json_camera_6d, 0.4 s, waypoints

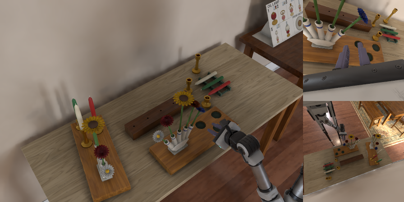R 270 120 1274, -41 -21 89, 61 -78 10, 22. Base. Camera 1202, -1 -70 -72
{"arm": {"position": [0.270, 0.120, 1.274], "rotation": [-0.677, -0.584, -0.447, 0.612, -0.785, 0.099], "gripper": 0.022}, "base": [0.000, 0.000, 0.000]}

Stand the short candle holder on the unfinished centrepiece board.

{"arm": {"position": [0.270, 0.120, 1.274], "rotation": [-0.677, -0.585, -0.447, 0.612, -0.785, 0.100], "gripper": 0.022}, "base": [0.015, -0.079, 0.000]}
